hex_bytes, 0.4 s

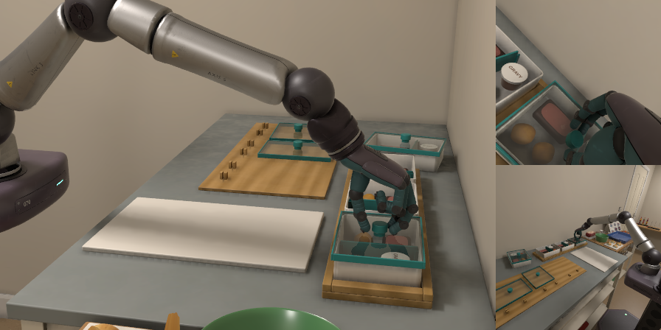R 203 391 957, 2 100 -1, 100 -2 -1, 27, tips 15 26 124, 24 68 125, 6 68 126, -10 41 66, -22 40 58. Base. Camera 1322, 0 30 96, 100 0 0

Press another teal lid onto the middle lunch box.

9EC7BE67980180372CAE57FE7EA8008008238008008197F480080080080C7F3813800800800
